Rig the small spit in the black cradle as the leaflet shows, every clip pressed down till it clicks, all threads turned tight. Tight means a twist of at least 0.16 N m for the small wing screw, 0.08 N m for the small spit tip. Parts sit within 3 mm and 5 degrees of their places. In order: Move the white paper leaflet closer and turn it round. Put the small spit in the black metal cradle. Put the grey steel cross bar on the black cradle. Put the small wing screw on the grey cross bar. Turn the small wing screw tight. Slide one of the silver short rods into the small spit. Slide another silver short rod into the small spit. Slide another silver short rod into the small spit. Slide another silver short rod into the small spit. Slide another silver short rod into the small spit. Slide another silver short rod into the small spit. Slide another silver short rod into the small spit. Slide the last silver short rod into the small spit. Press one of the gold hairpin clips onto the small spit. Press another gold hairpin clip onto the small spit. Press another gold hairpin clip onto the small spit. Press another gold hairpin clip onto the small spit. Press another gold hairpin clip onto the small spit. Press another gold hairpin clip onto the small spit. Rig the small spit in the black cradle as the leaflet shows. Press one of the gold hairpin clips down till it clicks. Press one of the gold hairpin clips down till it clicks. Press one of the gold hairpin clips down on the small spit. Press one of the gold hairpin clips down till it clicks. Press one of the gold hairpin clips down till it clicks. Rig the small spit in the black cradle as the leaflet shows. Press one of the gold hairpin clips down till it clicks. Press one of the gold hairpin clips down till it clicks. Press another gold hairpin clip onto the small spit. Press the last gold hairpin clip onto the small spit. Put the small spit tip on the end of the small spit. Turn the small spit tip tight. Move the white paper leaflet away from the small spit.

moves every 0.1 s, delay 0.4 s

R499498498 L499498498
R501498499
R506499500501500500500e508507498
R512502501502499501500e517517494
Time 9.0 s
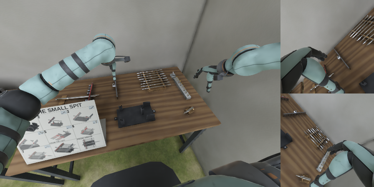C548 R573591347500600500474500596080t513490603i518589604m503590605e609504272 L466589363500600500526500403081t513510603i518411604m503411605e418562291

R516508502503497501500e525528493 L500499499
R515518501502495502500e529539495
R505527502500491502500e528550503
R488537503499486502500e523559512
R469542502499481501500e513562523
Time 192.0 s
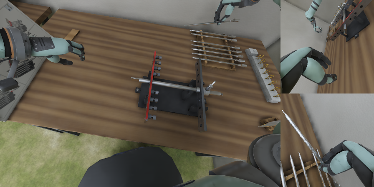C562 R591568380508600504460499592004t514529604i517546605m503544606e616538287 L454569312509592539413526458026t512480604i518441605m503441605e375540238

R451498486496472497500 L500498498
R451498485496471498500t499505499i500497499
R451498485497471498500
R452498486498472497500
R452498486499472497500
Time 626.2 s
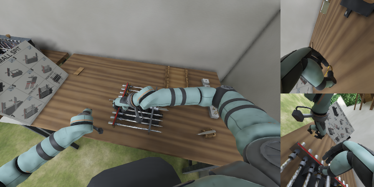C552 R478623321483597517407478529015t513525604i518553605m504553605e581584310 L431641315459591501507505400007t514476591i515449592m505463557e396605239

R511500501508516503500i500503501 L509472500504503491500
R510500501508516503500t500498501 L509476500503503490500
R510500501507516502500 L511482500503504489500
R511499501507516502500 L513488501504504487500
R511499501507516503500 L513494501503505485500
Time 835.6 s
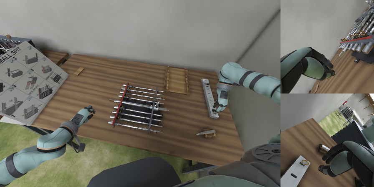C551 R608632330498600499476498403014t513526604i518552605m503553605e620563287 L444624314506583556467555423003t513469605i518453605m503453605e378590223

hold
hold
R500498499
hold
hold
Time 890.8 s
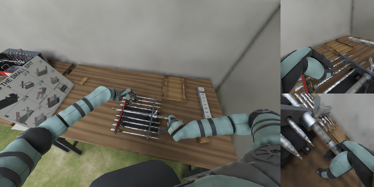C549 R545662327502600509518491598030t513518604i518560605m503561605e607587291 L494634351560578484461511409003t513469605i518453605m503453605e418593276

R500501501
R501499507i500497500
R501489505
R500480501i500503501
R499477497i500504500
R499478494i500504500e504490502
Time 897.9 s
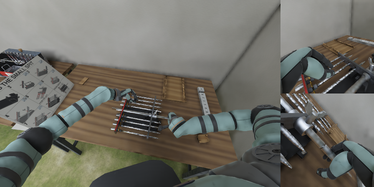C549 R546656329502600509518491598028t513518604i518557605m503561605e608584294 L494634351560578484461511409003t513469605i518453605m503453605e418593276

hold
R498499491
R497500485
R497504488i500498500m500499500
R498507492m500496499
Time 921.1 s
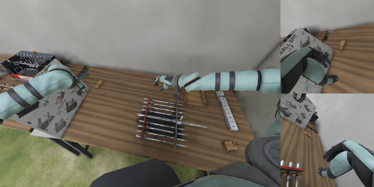C549 R528614360476594524433466566026t513520604i518559606m503559606e616550300 L425613352525596510563492423031t513483605i518439605m503438605e391569266

B512521500
B506510500
hold
hold
hold
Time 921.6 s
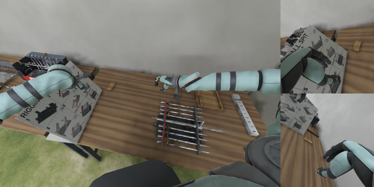C549 R528614359477594524433466566026t513520604i518559606m503559606e616550299 L426613352525596510563491423031t513483605i518439605m503438605e390568266

hold
hold
hold
hold
L501498498500500500500
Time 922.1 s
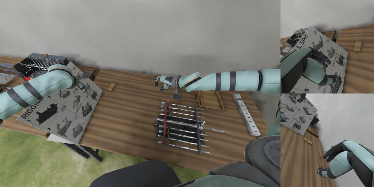C549 R527614360476594525434465566026t513520604i518559606m503559606e611550301 L424612352524597510563492423031t513483605i518439605m503438605e385568267

hold
hold
L498495499
L496491499500499500500
L493482499499497500500
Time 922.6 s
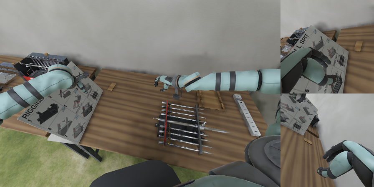C549 R528614360476594524433466566026t513520604i518559606m503559606e612550300 L425613352525596510563492423031t513483605i518439605m503438605e387568267

L491473500498495500500
L486467500497492501500
L480465500496490501500
L472471501494487500500
L465479501493484500500
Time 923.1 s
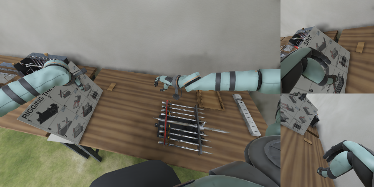C549 R528614360476594524433466566026t513520604i518559606m503559606e612550300 L423607352524597509565491425032t513483605i518439605m503438605e386566267

L459488502492481500500
L455496502491479500500
L456501502491479499500
L458505502492480499500
L465509501493483499500
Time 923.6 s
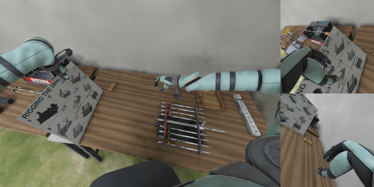C549 R527614360476594524433466566026t513520604i518559606m503559606e612550301 L408593353522597505582484445032t513483605i518439605m503438605e386555269

L472511500495486499500
L481510500497491500500
L489507499498495500500
L495503498
hold
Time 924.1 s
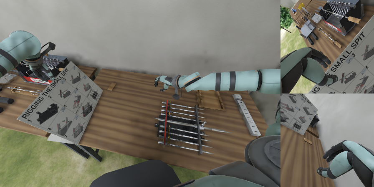C549 R528614360476594524433466566026t513520604i518559606m503559606e612550300 L386596354525597498595475481032t513483605i518439605m503438605e391552275

hold
L500501498
L500504498
L502508498500499500500
L503511498
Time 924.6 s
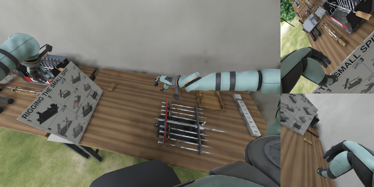C549 R528614360476594524433466566026t513520604i518559606m503559606e612550300 L381599354526597497596474488032t513483605i518439605m503438605e394553277

L503512498
L503511497
L503508497
L502504498
hold
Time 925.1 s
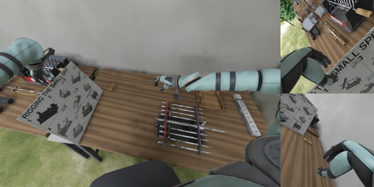C549 R528614360476594524433466566026t513520604i518559606m503559606e612550300 L382604354526597497596474489032t513483605i518439605m503438605e394555277

hold
L500499499t500496500i500503500m500502500
Lt500494500i500505500m500505500
hold
Lt500495500i500505500m500505500
Lt500496500i500505500m500505500
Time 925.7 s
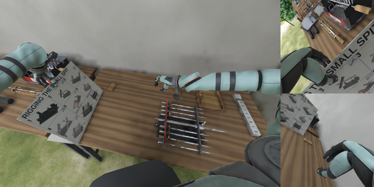C549 R528614360476594524433466566026t513520604i518559606m503559606e612550300 L383607354526597497596474489032t513483605i518439605m503438605e394557277

Lt500496500i500505500m500505500
Lt500496500i500505500m500505500
Lt500496500i500505500m500505500
Lt500495500i500505500m500505500
Lt500497500i500505500m500505500
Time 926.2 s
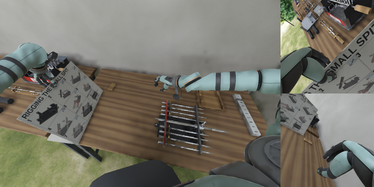C549 R528614360476594524433466566026t513520604i518559606m503559606e612550300 L383607354526597497596474489018t513476605i518445605m503445605e394557277

Lt500501500i500505500m500505500
Li500506500m500505500
Lt500499500m500503500
Lt500490498i499504498m500501499
Lt501480493i498509495m500503497
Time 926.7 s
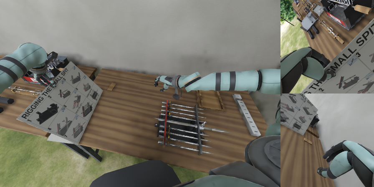C549 R528614360476594524433466566026t513520604i518559606m503559606e612550300 L383607354526597497596474489006t513471605i518452606m503452605e394557277

Lt503473488i498514492m501506496
Lt503474488i499517491m501508496
Lt503477489i499517491
L502497498m500508496
L505496497t503477489
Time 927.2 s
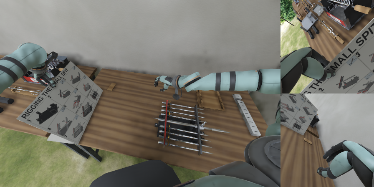C549 R528614360476594524433466566026t513520604i518559606m503559606e612550300 L383607354526597497596474489000t513469604i517457605m503456605e394557277

L509493497
L514491496
L517490496
L519489496
L521489496500500500500
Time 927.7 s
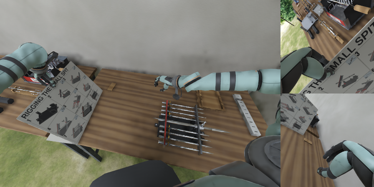C549 R528614360476594524433466566026t513520604i518559606m503559606e612550300 L384607354526597497596474489000t513467604i518457605m504456605e394557277

L520489496
L518486496
L515482497
L510476497
L506473497500501500500
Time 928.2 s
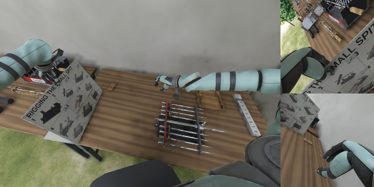C549 R528614360476594524433466566026t513520604i518559606m503559606e612550300 L394603353525597497596475489000t513467604i518457605m504457604e393555276

L505475496500504500500
L507480494500507500500
L510488491500510500500
L514494490500512499500
L515497490500513499500
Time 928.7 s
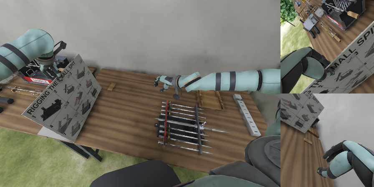C549 R528614359476594524433466566026t513520604i518559606m503559606e612550300 L401593352525597497596475488000t513467604i518458605m504457604e394549277

L515498489500513500500
L515498489500513500500
L515498490499514500500
L515498490499514500500
L515497489500513499500
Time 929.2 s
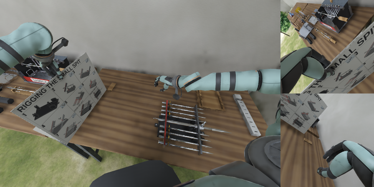C549 R528614360476594524433466566026t513520604i518559606m503559606e612550300 L407588348524597492592475470000t513467604i518458605m504457604e391548274

L515497489500513499500
L515498489500513500500
L515498489500514500500
L515498490499514499500
L515498490499513499500
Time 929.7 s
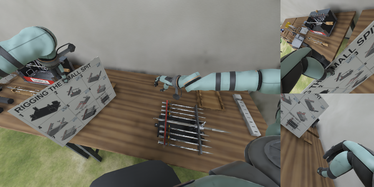C549 R528614360476594524433466566026t513520604i518559606m503559606e612550300 L416588342521597486581475447000t513467604i518458605m504457604e388549271

L515498489500513500500
L515498489500514500500
L516498490500514500500
L516498490500513500500
L515498489500513499500e501509500
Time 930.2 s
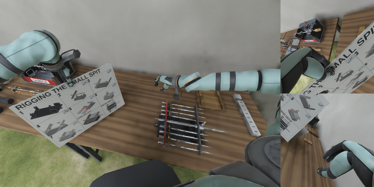C549 R528614360476594524433466566026t513520604i518559606m503559606e612550300 L424588337517597481564474428000t513467604i518458605m504457604e386551270

L515498489500513499500
L515498489499513500500
L515498489499514500500
L515498489500514500500
L516498489500513500500
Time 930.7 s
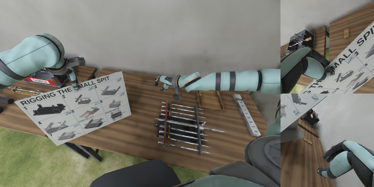C549 R528614360476594524433466566026t513520604i518559606m503559606e612550300 L433588332511597477543475413000t513467604i518458605m504457604e386554269

L516497489500513499500
L515498490500514499500
L515498490500514500500
L515498489499513500500e505508504
L515498489499513500500
